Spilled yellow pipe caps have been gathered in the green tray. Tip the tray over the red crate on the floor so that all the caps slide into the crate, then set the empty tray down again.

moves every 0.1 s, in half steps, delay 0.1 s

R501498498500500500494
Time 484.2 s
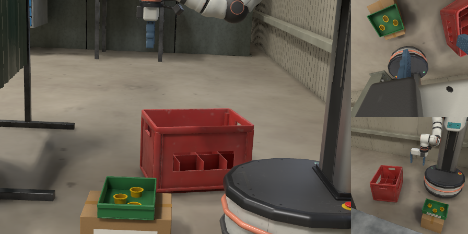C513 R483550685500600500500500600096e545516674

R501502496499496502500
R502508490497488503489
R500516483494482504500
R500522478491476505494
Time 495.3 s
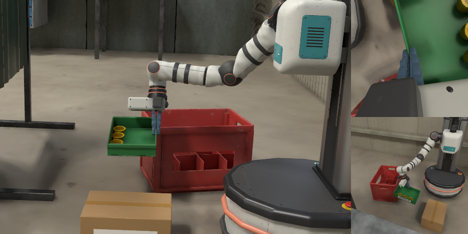C513 R491627724502593464400502498003e551570714

R527462595512502498500
R530460593513502499500
R532458592513502499500
R535458591513504499500
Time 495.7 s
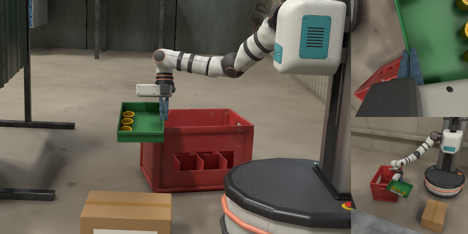C513 R498619745503596473400503499003e554564724

R535456591514504497500
R537454587517504496500
R539450586519504497500
R541450587520506497500
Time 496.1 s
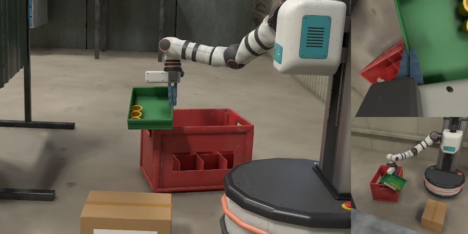C513 R506609765505599484400506503003e557558732

R544450586523508496500
R548450586526508493500
R549452584530508490500
R547458577532510489500
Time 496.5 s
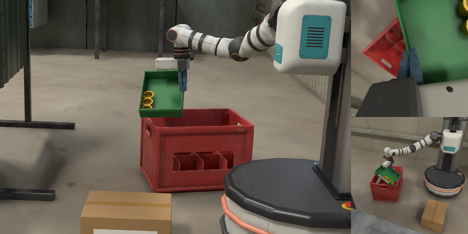C513 R516599784510599503401510511003e561552738

R546464568534512490500
R544476558534512490500
R540486552532512489500
R534494544532510489500
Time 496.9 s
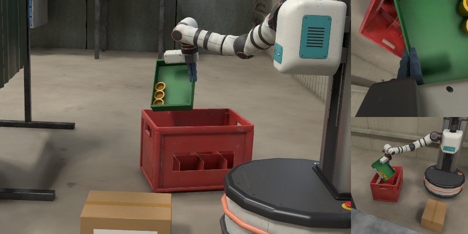C513 R525594798520594526404514524003e566552740

R532502534532510489500
R530508527532510489500
R528514522534508490500
R526518515534508490500
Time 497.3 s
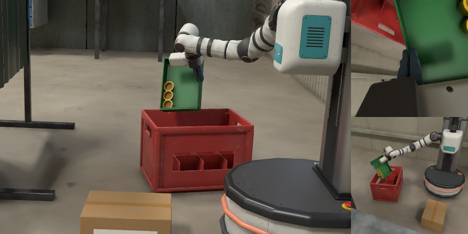C513 R532595806531583547407514535003e570556739

R528522507534506490500
R528526500534504490500
R528528494534504490500
R529526488534504490500
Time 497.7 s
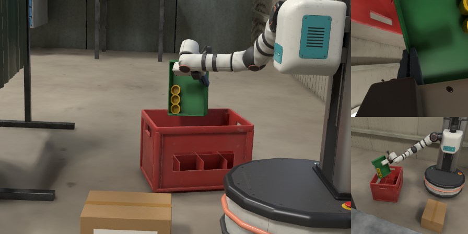C513 R538601806539565565410511543003e574563735

R531524482534504490500
R530520479532502489500
R528516479531500486500
R523510479531498486500
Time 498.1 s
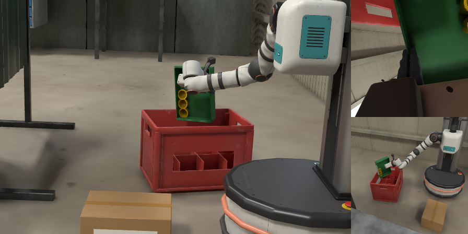C513 R544606802544543579412507546003e579571729

R521506480529498488500
R519502479526498489500
R516500481523496490500
R514498480521496489500
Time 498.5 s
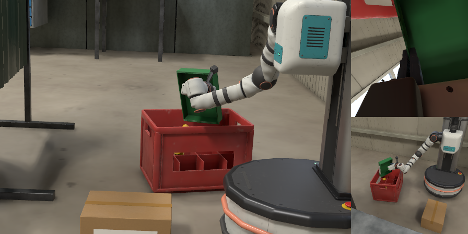C513 R549607798545520587411505545003e582576723

R514496482522496487500
R513494484522496487500
R511494483521496489500
R508492486518498492500
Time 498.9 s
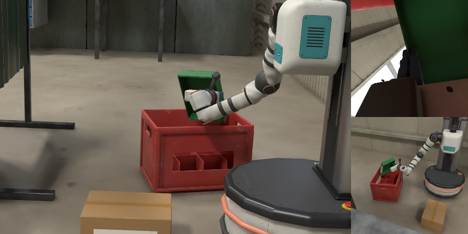C513 R551606794543503590410506543003e583579719

R506494490513498494500
R503496493
R501498496503500499500
hold
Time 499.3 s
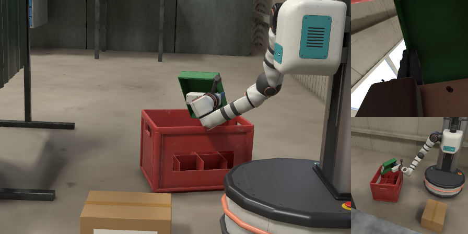C513 R552606793542497591410507542003e583580718

R500498500502500501500
hold
hold
R493494502496500505500
R483490504488500508500
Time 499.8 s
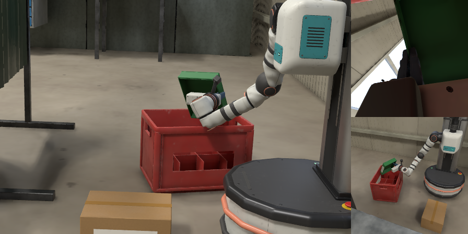C513 R551606793542498591410506542003e583580718

R472488506482500512500
R463484507479500515500
R458480507475500520500
R454478508472500521500
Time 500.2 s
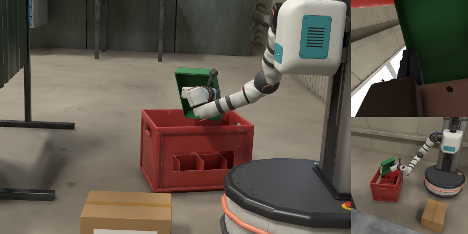C513 R545603794542516589409505542003e581577722

R452478502470498521500
R451478498470498521500
R452478496470496521500
R454478492470496521500
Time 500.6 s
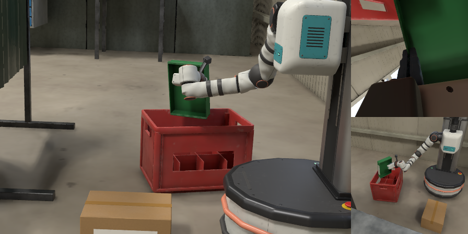C513 R534599795537543583408501540003e576572727

R453480488470496521500
R453484484469494520500
R453486477469494518500
R453488473469492518500
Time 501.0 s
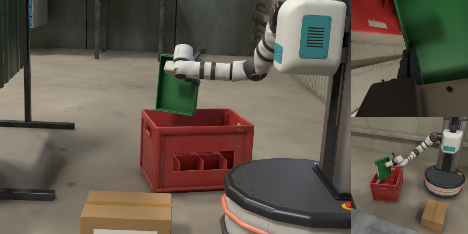C513 R524596792526566570407498536003e572567731

R450492468469492518500
R451496461469492518500
R451502455467492517500
R451506449467490517500
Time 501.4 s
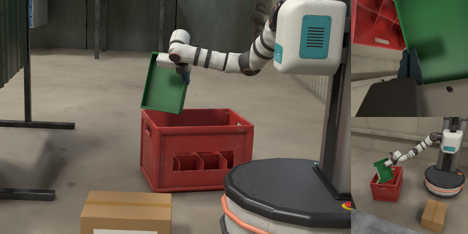C513 R513595784513584552405495531003e567564732

R451512440468490515500
R450518431469490514500
R452526419467490513500
R454534409465490512500
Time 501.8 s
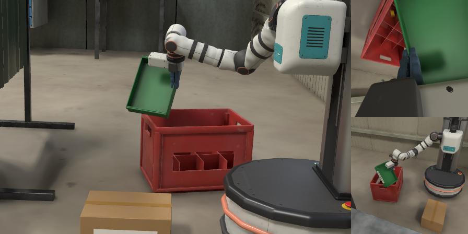C513 R502599770501595530403493525003e563565729

R456538403467490508500
R460540400469490507500
R465542398470490505500
R469540398473492504500
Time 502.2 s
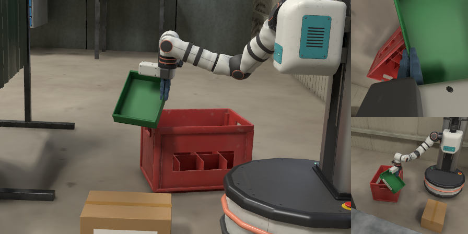C513 R492609745494600502402494518003e558569721

R474540397475492503500
R476538396475492503500
R478536397475492503500
R483534396478492502500
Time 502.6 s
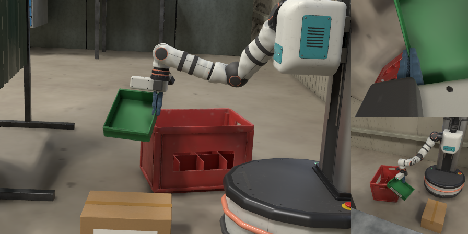C513 R487617725494599485401496514003e554574711

R485534395478492502500
R487534396478492500500
R489534397480494501500
R492534396482494502500
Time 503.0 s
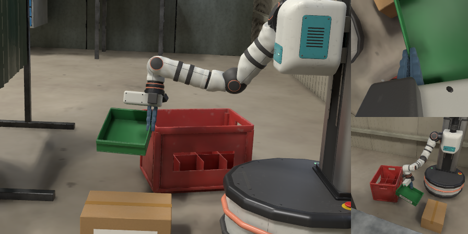C513 R484625702496595468400498508003e552577699

R498536396484494502500
R500538397484494502500
R503542400485494500500
R506542403487494501500
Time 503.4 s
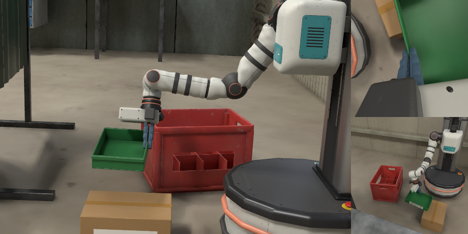C513 R484634679498590456400499503003e551578687

R510544409490496503500
R514546415490498503500
R519542426493498502500
R520536437
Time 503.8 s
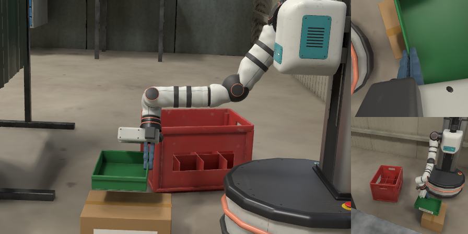C513 R487645659500586449400500500003e552578678

R521530446497500501500
R520528454
R515528467
R512528481
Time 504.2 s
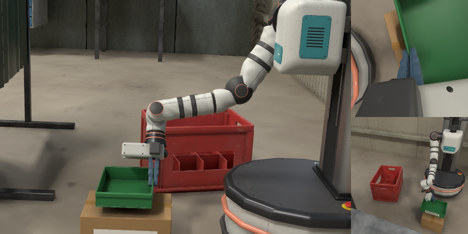C513 R491652648500585448400500500003e553578673

R506526490
R501520496
R500510500
hold
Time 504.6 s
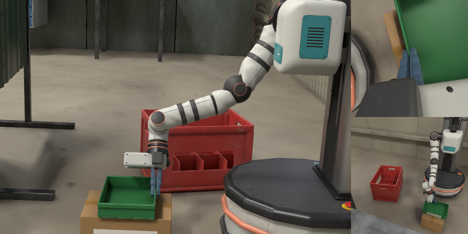C513 R493657646500585448400500500003e551577672

hold
R500500500500500500534
hold
hold
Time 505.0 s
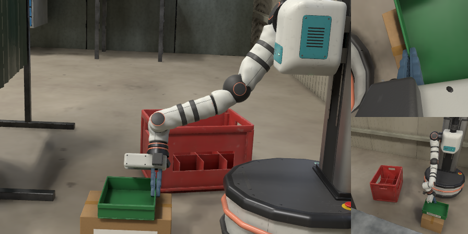C513 R493657646500585448400500500011e551576672

hold
hold
hold
R500498500
R504488506
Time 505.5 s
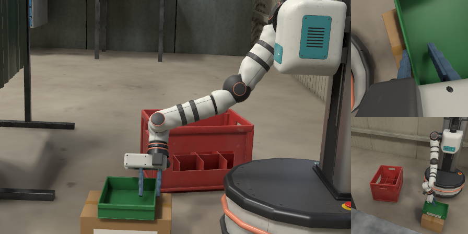C513 R493657646500585448400500500040e551577672

R509476514
R512464524
R510452530
R505440536
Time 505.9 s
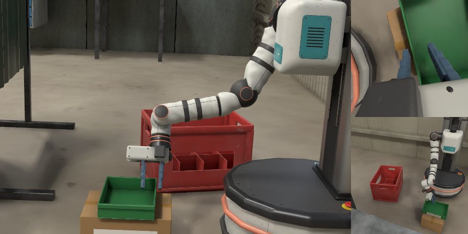C513 R494649651499585448400499500040e559581674

R503432542
R501432541
R501440537
R501450530
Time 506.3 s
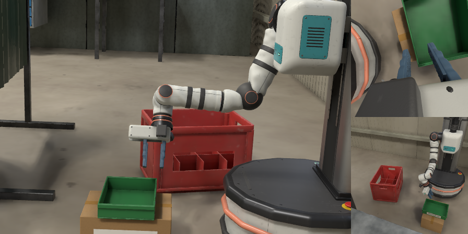C513 R494635660499585448400499500040e562583678

R502462522
R502478512
hold
hold
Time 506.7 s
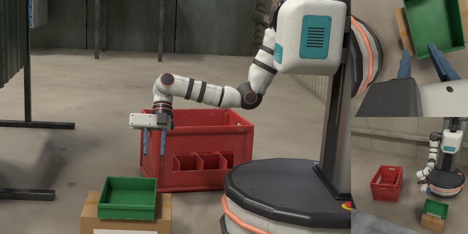C513 R494630663500585448400500500040e562583680

R500500500
hold
hold
hold
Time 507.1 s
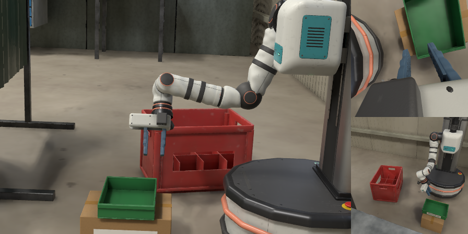C513 R494630663500585448400500500040e562583681

hold
hold
hold
hold
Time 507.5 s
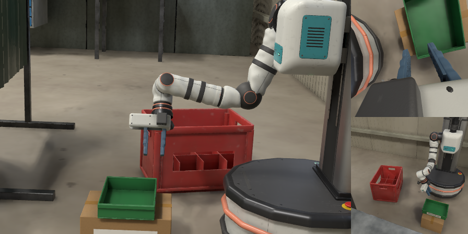C513 R494630663500585448400500500040e562583681

done
